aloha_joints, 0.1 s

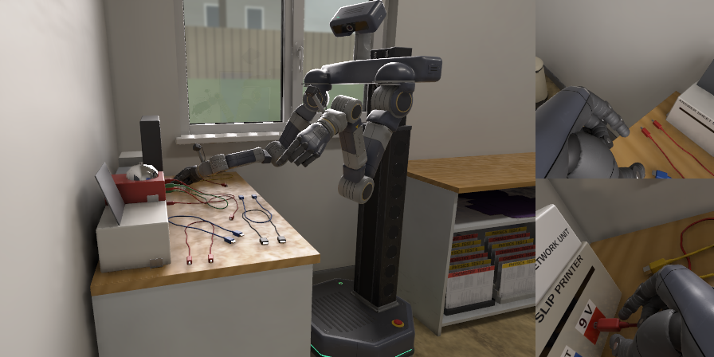R joints 42 37 -58 62 -34 -60 155, 655 -444 793, 85 -18 -49, -22 -97 -2, 7, tips 13 32 124, 15 65 125, 6 42 70, -10 40 63, -22 39 56. L joints -3 27 21 122 3 -92 47, 525 266 996, 56 -46 -68, -64 -77 -1, 19, tips 15 -23 124, 15 -71 125, 6 -43 74, -10 -40 66, -22 -39 59. Torso joints 521. Base. Camera 1008 1091 1175, -46 -86 -23, -88 47 0
[-0.044, 0.479, 0.374, 2.128, 0.058, -1.599, 0.815, 0.20, 0.015, -0.023, 0.124, 0.015, -0.071, 0.125, 0.006, -0.043, 0.074, -0.010, -0.040, 0.066, -0.022, -0.039, 0.059, 0.733, 0.651, -1.010, 1.080, -0.601, -1.053, 2.698, 0.07, 0.013, 0.032, 0.124, 0.015, 0.065, 0.125, 0.006, 0.042, 0.070, -0.010, 0.040, 0.063, -0.022, 0.039, 0.056, 0.521, 0.000, 0.000, 0.000]

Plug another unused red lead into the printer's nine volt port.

[-0.044, 0.479, 0.374, 2.125, 0.058, -1.597, 0.815, 0.20, 0.015, -0.023, 0.124, 0.015, -0.071, 0.125, 0.006, -0.043, 0.074, -0.010, -0.040, 0.065, -0.021, -0.039, 0.059, 0.813, 0.616, -1.053, 1.137, -0.614, -0.994, 2.641, 0.08, 0.015, 0.031, 0.124, 0.015, 0.064, 0.125, 0.006, 0.042, 0.072, -0.010, 0.040, 0.066, -0.022, 0.039, 0.058, 0.521, 0.000, 0.000, 0.000]
